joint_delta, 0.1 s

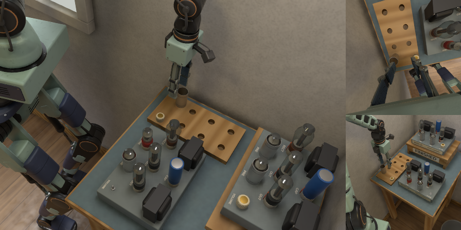R joints -30 29 -25 111 17 44 13, 478 71 140, 0 0 -100, -30 -95 0, 53. Torso joints 373. Base. Camera 545 -605 833, -7 63 -78, 97 21 8

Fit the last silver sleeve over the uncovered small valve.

R481534515476516487535500 B500500500
